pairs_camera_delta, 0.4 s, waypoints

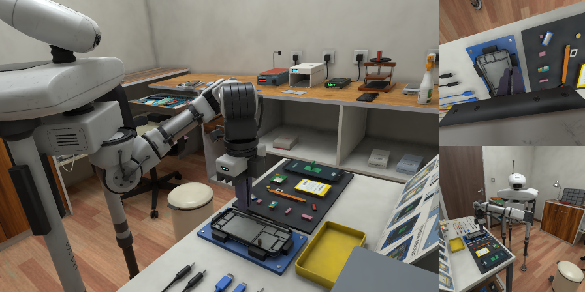R 54 121 652, 8 92 39, 64 -35 69, 5. Base. Camera 419, -9 -92 -38

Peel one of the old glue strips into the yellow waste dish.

position x=+56 y=-8 z=-35 rotation rx=+1.9 ry=+24.7 rz=+10.1 grip=-5 | base forward=+0 left=+0 turn_left=+0.0
